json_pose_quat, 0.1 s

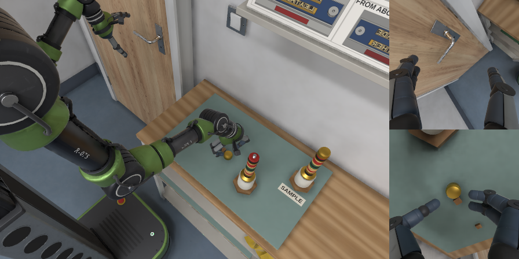R 531 -285 859, 0 0 -100, -86 51 0, 48, tips 0 -33 130, 12 32 131, -12 32 131. L 530 259 1117, 64 10 -76, -61 -53 -59, 126, tips 0 75 145, 12 -74 147, -12 -74 147. Base. Camera 80 -552 1775, 39 39 -83, 68 -73 -2
{"right": {"position": [0.531, -0.285, 0.859], "rotation": [0.000, 0.497, -0.868, -0.001], "gripper": 0.048, "thumb": [0.000, -0.033, 0.130], "index": [0.012, 0.032, 0.131], "middle": [-0.012, 0.032, 0.131]}, "left": {"position": [0.530, 0.259, 1.117], "rotation": [0.207, -0.829, 0.438, -0.279], "gripper": 0.126, "thumb": [0.000, 0.075, 0.145], "index": [0.012, -0.074, 0.147], "middle": [-0.012, -0.074, 0.147]}, "base": [0.000, 0.000, 0.000]}

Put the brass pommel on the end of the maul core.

{"right": {"position": [0.532, -0.285, 0.826], "rotation": [0.000, 0.497, -0.868, 0.000], "gripper": 0.047, "thumb": [0.000, -0.032, 0.129], "index": [0.012, 0.032, 0.130]}, "left": {"position": [0.530, 0.258, 1.117]}}
